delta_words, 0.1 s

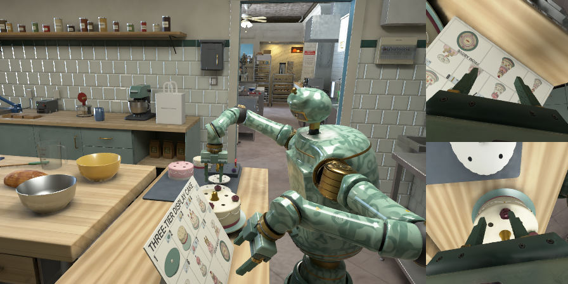R 9 477 1188, -2 100 -9, 100 2 -2, 49. L 80 503 702, -51 81 29, 2 35 -94, 80. Base. Camera 637, 0 26 97, 100 -1 0

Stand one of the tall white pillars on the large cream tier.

R left 3 down 2 away 52 tipnear 1 cw 3 L tipaway 0 B500500500
